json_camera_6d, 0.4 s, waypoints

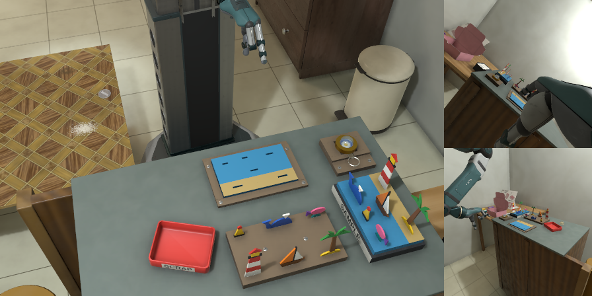R 76 -220 1090, 20 89 41, 29 34 -89, 72, tips 15 -12 123, 16 105 124, 6 44 74. Base. Camera 1717, 0 -64 -77
{"arm": {"position": [0.076, -0.220, 1.090], "rotation": [0.936, -0.294, 0.192, 0.291, 0.343, -0.893], "gripper": 0.072, "thumb": [0.015, -0.012, 0.123], "index": [0.016, 0.105, 0.124], "middle": [0.006, 0.044, 0.074]}, "base": [0.000, 0.000, 0.000]}

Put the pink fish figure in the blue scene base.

{"arm": {"position": [0.076, -0.220, 1.090], "rotation": [0.936, -0.294, 0.192, 0.291, 0.343, -0.893], "gripper": 0.072, "thumb": [0.015, -0.012, 0.123], "index": [0.016, 0.106, 0.124], "middle": [0.006, 0.044, 0.074]}, "base": [0.010, 0.000, 0.000]}
